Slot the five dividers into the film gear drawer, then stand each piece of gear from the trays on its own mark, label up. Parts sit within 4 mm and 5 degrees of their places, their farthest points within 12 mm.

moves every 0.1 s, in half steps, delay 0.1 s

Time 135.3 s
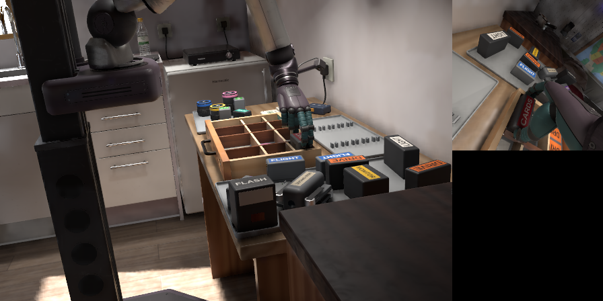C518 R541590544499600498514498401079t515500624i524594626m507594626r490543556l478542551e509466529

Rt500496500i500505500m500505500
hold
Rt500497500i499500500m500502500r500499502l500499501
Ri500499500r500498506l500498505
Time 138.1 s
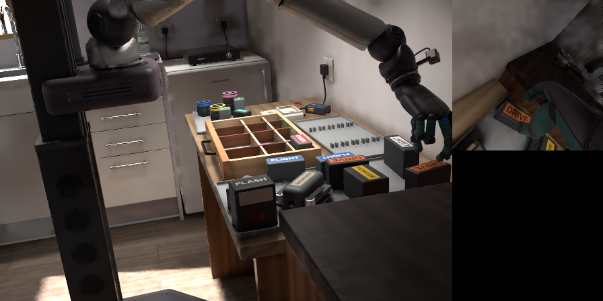C518 R596581474500600499539499408047t515516624i524578625m507578625r490540566l478539560e506484499

hold
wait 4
R497498503
hold
hold
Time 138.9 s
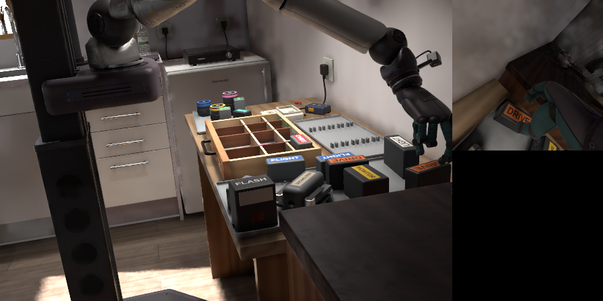C518 R596582474500600499539499408047t515516624i524578625m507578625r490540566l478539560e506485499

R499496502
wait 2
R493512506
R491526511
R491540511
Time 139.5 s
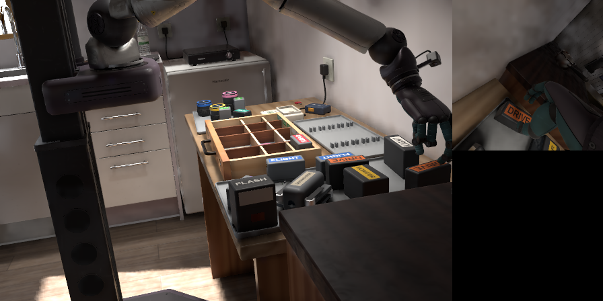C518 R595583475500600499539499408047t515516624i524578625m507578625r490540566l478539560e506485499

R492542509t500506500i500495500m500495500
R495534506
R497522503
Rt500505500i500496500m500495500
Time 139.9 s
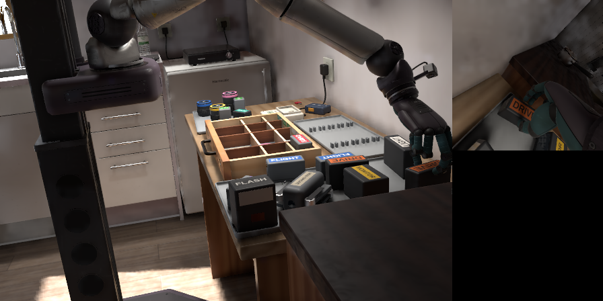C518 R595589476500600499539499408038t515520625i524574625m507574625r490540566l478539560e507488499

Rt500499500i500496500m500495500
Rt500499500m500501500
Rt500506499i500499500m500499499r500500499l501500499
R498500501t501514498i500498500m500497499r500500497l501500498
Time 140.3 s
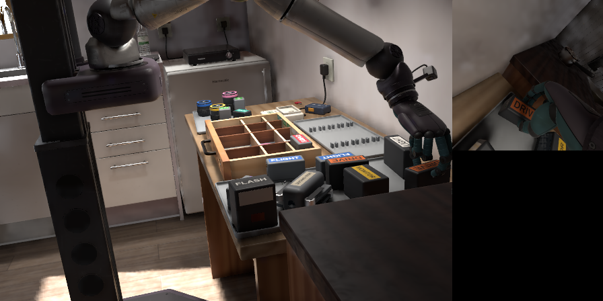C518 R595589476500600499539499408037t515519625i524571625m507572625r490540566l478539560e507488499

Rt502519496i499496499m499493498l501500497
Rt502516496i499494499r500500497
Rt501516496i499492498m499491497r500500497l501500497
Rm500491498r500500497
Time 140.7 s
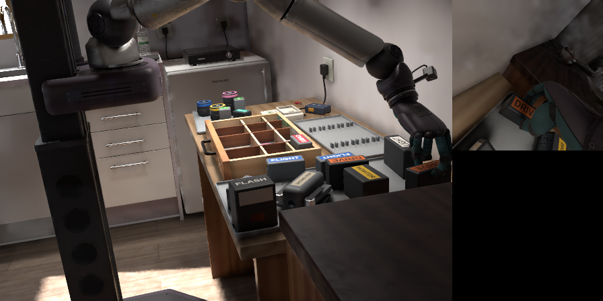C518 R595590476500600499539499408034t515523624i523572625m506572625r490540562l479540556e507489499

R498500499r500500497l500500498
Rr500500497l500500498
hold
Rr500501497l500501498
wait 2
R498484501r499501499l500501499
R496466501502498499500
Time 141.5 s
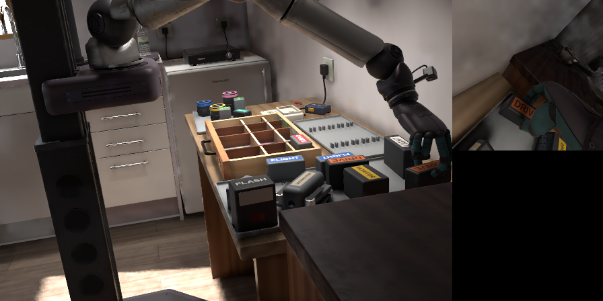C518 R595590475500600499539499408034t515523624i523572625m506571625r490541557l479541552e507489499

R493436504500494500500
R484408511500486500500r500501499l500501499
R464388527500468500500
R442384544500450500500
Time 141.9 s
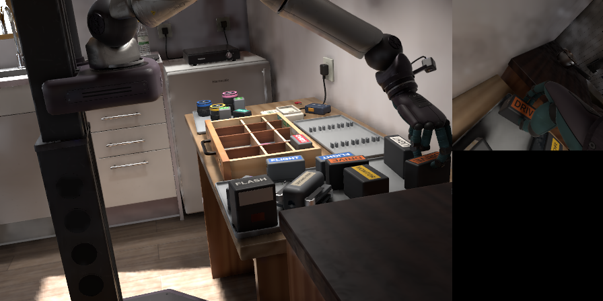C518 R594581476500600499543499410034t515523624i523572625m506572625r490542556l478542551e503479497

R420402559500432500500
R406428570500418500500
R397458576501412502500
R394480577501408502500
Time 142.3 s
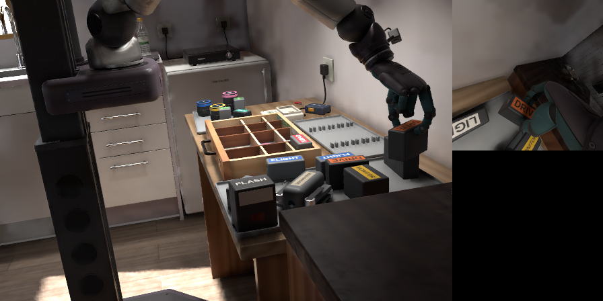C518 R585568483501600499567499426034t515523624i523572625m506572625r490542556l478542551e493463494

R392492580501408502500
R392496580501408502500e421450473
R392498580502408499500e429458479
R394498577502408499500e444456500
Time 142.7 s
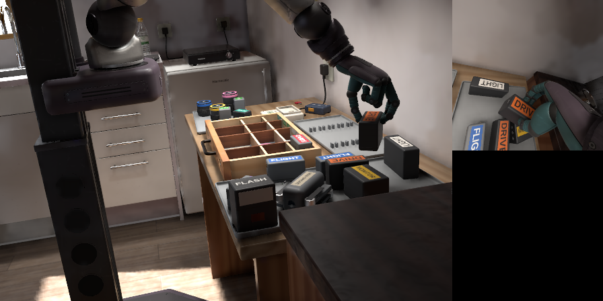C518 R567565496500600498596500471034t515523624i523572625m506572625r490542556l478542551e477450490

R394500577502406499500
R394500577501406502500
R394500579501408502500
R392498580502408501500
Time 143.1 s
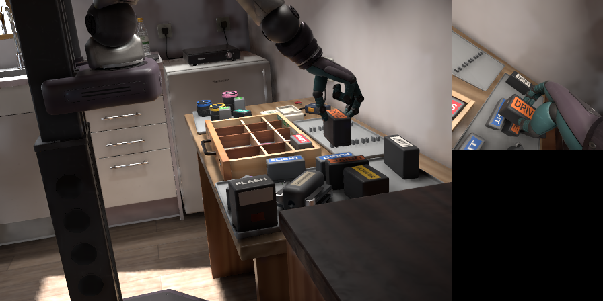C518 R552565508501600499598500520034t515523624i523572625m506572625r490542556l478542551e472442495

R392498578502408501500
R393498575502408501500
R395500575501408502500
R395502575501406502500
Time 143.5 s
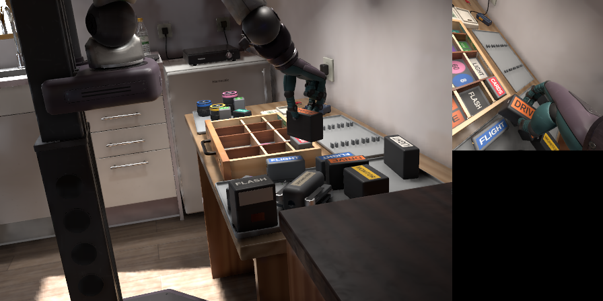C518 R537565518501600499581500558034t515523624i523572625m506572625r490542556l478542551e470439498

R396504577501406502500
R395506575502406501500t500516497m500491497r500501500
R397510574502408501500
R399516574502410499500
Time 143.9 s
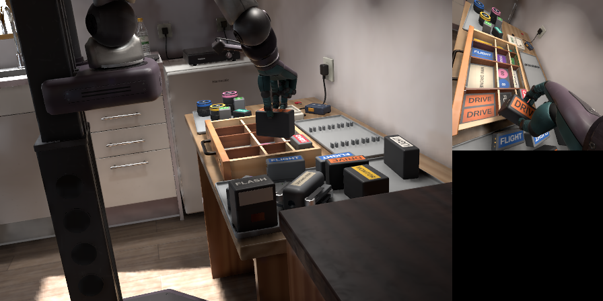C518 R520566531501600500539500592034t515522624i524572625m506572625r490543556l478542551e470437501

R407524567500418500500
R420530559500428500500
R444534542501448502500
R464536525501466502500
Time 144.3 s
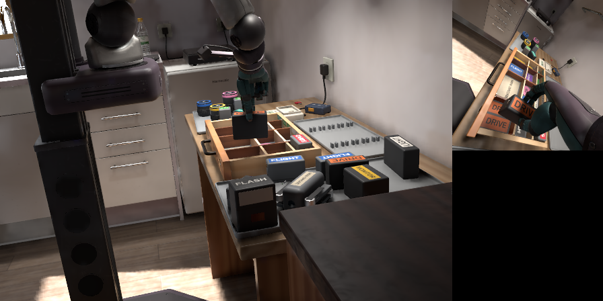C518 R506570541501600500497500600034t515522625i524572625m507572625r490543556l478542551e475439502

R481526512
hold
hold
hold
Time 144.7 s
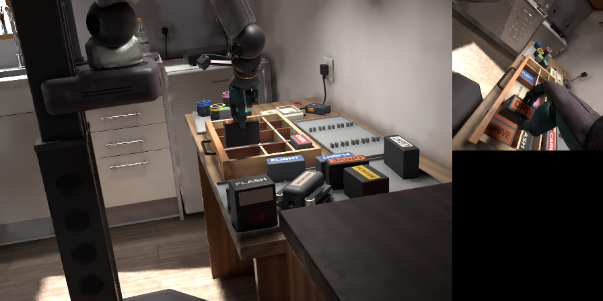C518 R503574544500600500486500599034t515522625i524572625m507572625r490543556l478542551e478442501

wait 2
R499508502
R497520503501500498500
R497538503
R499548502
